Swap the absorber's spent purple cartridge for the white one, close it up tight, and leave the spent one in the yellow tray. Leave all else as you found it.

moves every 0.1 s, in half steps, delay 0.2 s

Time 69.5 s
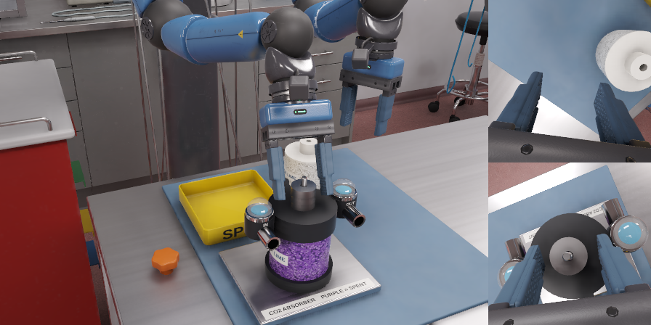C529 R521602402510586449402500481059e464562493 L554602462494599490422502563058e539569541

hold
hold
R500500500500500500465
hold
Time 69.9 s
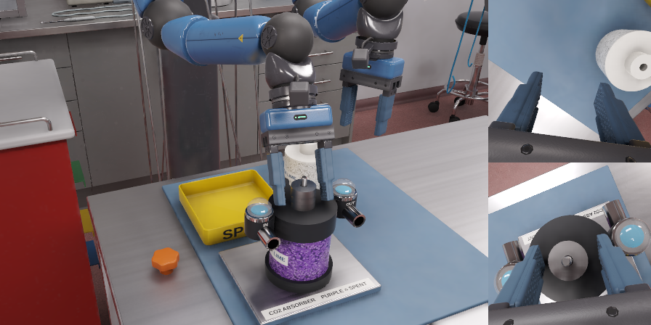C529 R521602402510586449402500481059e464562493 L554602462494599490422502563058e539569541

hold
hold
hold
hold
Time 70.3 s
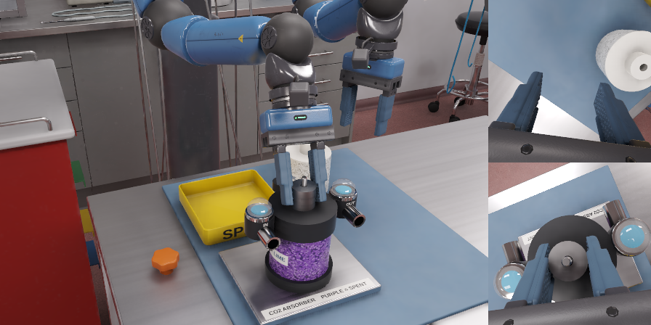C529 R521602402510586449402500481035e464562493 L554602462494599490422502563058e539569541

R499488502
R499466502
R500436500
R500408500
R495394503 L493496494498498501500
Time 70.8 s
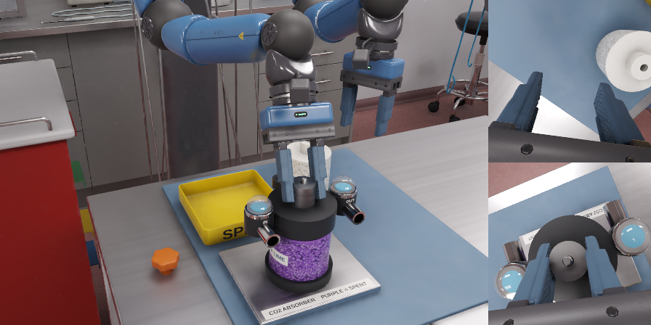C529 R521600402510586450402500481035e464562492 L554602461494599490422501563058e539569541

R489398503500502500500 L484492477493496502500
R468428503500506500500 L471488455488492505500
R434462505501512498500 L457484432483488510500
R407488507501518498500 L448480417478484511500
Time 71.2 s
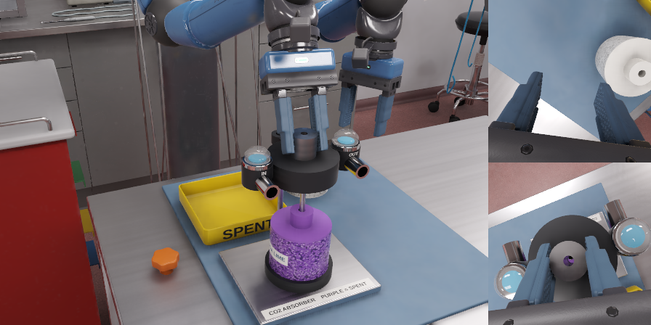C529 R520580402509586450402500481035e467559489 L552601459493599488421502562058e539568540

R394494508500520500500 L447478415478484511500
R389498511500520500500 L447478415478484513500
R391498511500520500500 L446478417477486514500
R391498511499520502500 L448478417477486514500
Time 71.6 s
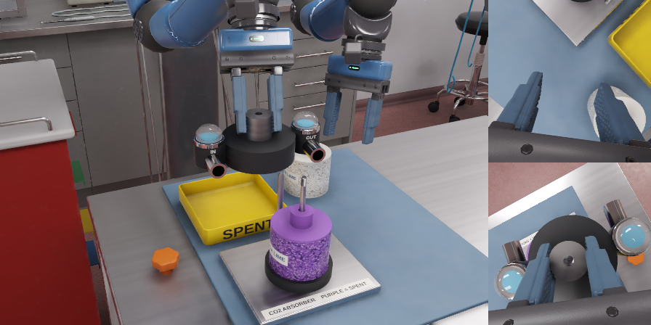C529 R502576403504586449400500493035e459563491 L542597442488596473415504552058e537565533

R392498509499520502500 L450476418479486515500
R392500509499520502500 L456480427482486514500
R392500509498520499500 L466484445485490510500
R404498509498518499500 L478490469490494506500
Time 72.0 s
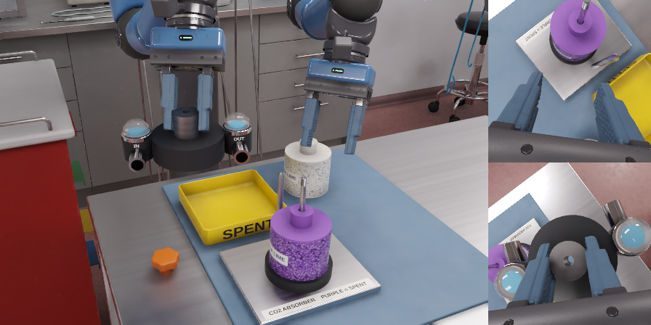C529 R478576406496586450400500508035e450568496 L531593423482588457409502542058e534561526

R427496509498514501500 L493494490495498503500
R457496507498510501500
R484496504
R499496502
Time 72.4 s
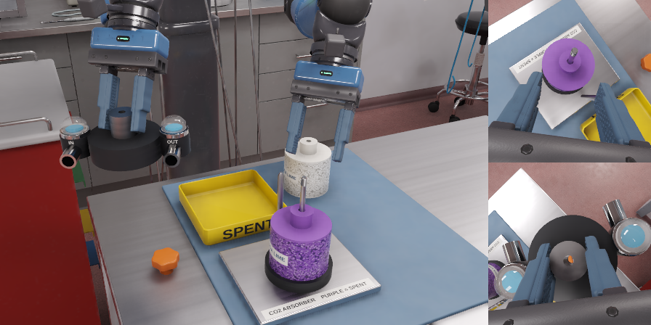C529 R457577407490586450402500521035e442570500 L525591414480584450407500537058e533559522

hold
hold
L494512492
L490528483
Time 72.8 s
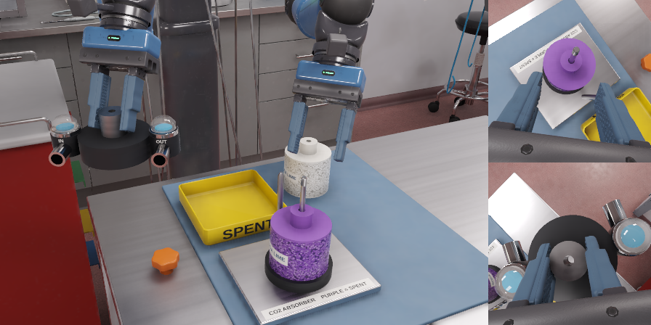C529 R455576407488586449403500523035e442571501 L526591415480584449407500537058e533559523

L485546473
L483560464
L485560463
L486552469
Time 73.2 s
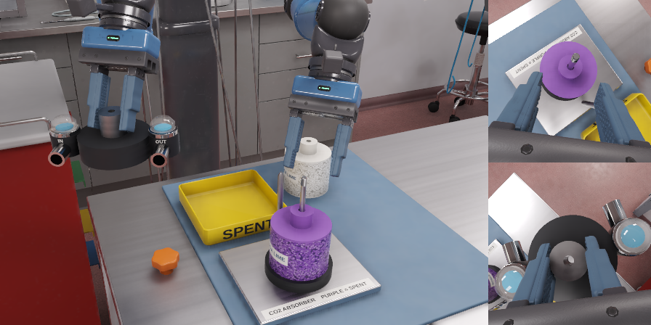C529 R455576407489586449403500523035e442571500 L524597411480584449407500537058e532557520

L489538478
L494524486
hold
L498500499
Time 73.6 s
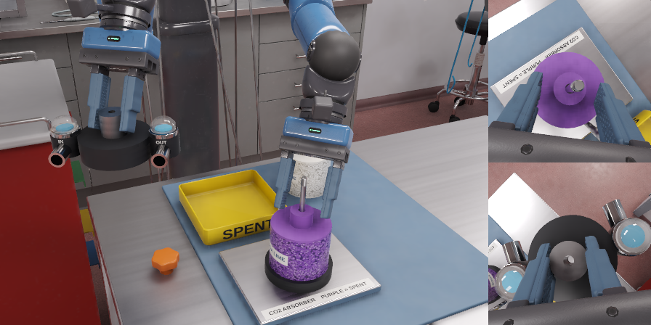C529 R455577407488586450403500523035e442571500 L521609403480584450407500537058e531551513

L499500502
hold
L499498502500500500461
hold
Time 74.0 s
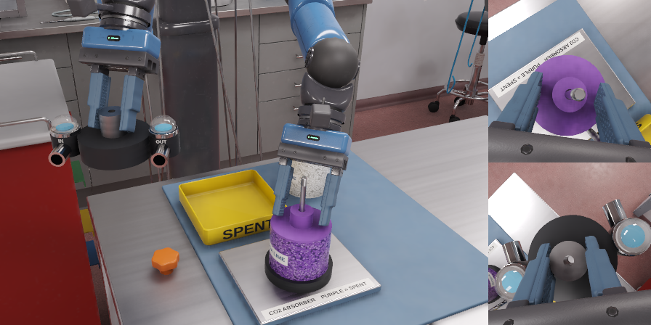C529 R455576407489586449403500523035e442571500 L520610403480584449407500537058e531549512

hold
hold
hold
hold
hold
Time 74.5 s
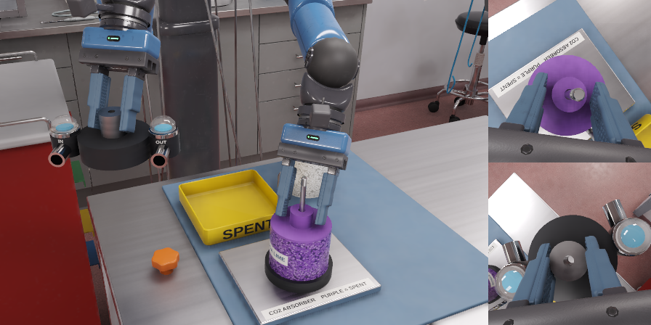C529 R455577407489586450403500523035e442571500 L520610403480584449407500537041e531549512

hold
L500496500
L502480501
L502456501
L500424500
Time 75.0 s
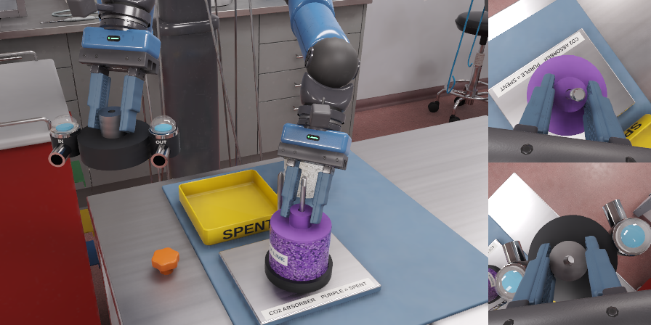C529 R455577407489586450403500523035e442571500 L520610403480584450407500537034e531549512

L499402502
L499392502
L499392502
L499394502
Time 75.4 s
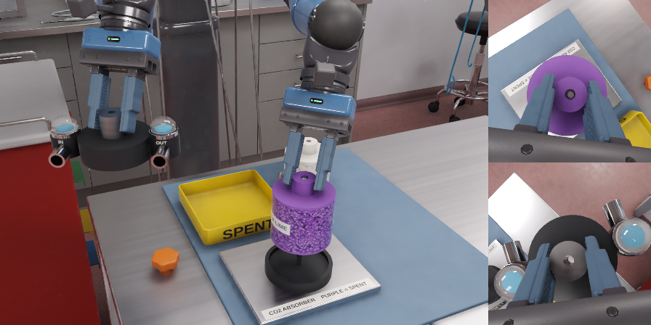C529 R455577407488586450403500523035e442571500 L521593403480584450407500537034e531550512

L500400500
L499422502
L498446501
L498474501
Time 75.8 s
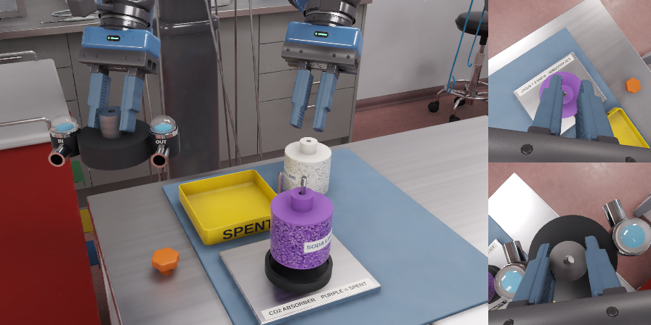C529 R455576407489586449403500523035e442571500 L521571403480584449407500537019e531547509

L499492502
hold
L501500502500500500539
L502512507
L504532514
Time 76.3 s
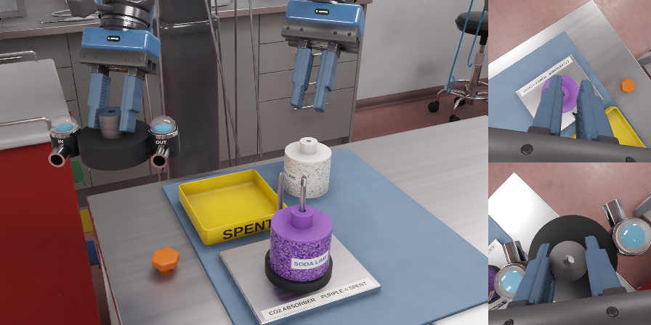C529 R455577407489586450403500523035e442571501 L520566403480584449407500537019e531545508

L510558524
L514578531
L516586533
L514588533
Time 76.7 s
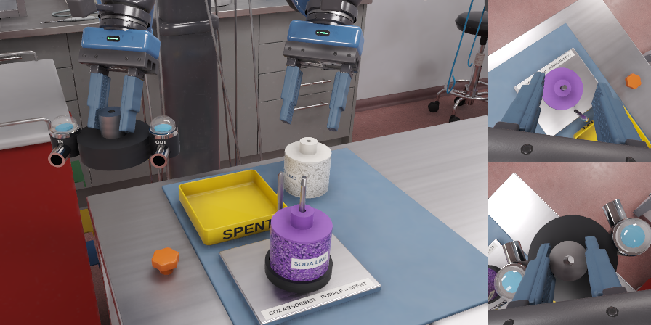C529 R455577407489586450403500523035e442571500 L522576406480584450407500537058e532549511

L504586514
L494580490
L487572472
L484566462
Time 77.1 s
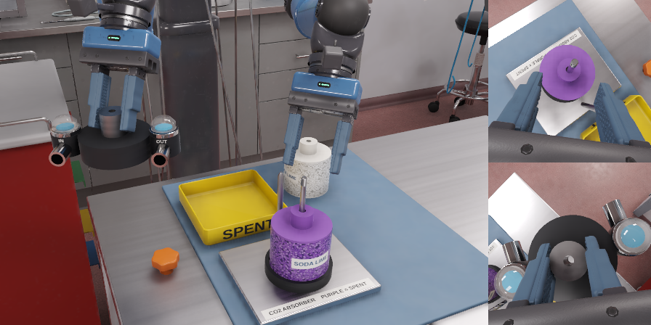C529 R455576407488585449403500523035e442571500 L524596410480584449407500537058e532556519

L486548469
L491530481
L496514491
hold
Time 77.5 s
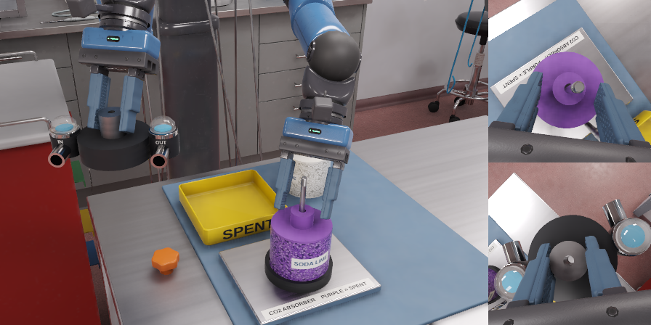C529 R455577407489586450403500523035e442571501 L521609403480584450407500537058e531551513

hold
hold
L500498500500500500461
hold
hold
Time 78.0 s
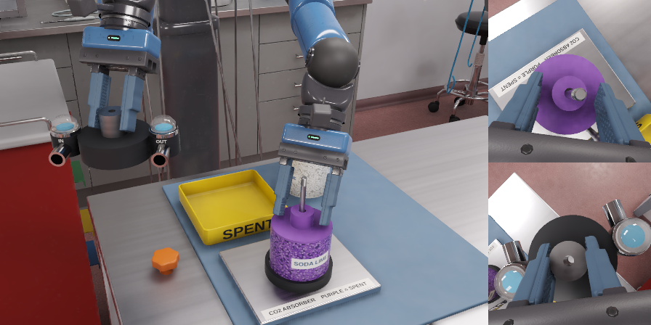C529 R455576407489586449403500523035e442571501 L521610403480584449407500537058e531549511

hold
hold
hold
hold
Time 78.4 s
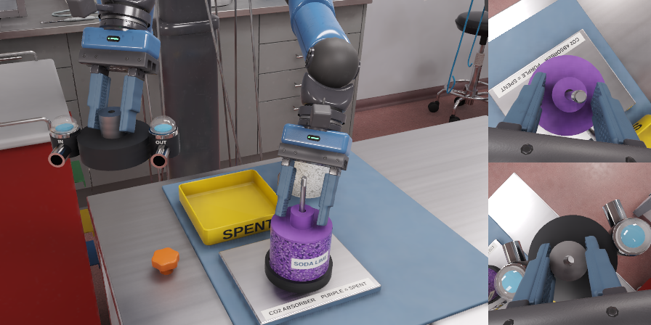C529 R455577407489586450403500523035e442571500 L521610402480584450407500537044e531549511

hold
L499498502
L499482502
L499462502
L500430500
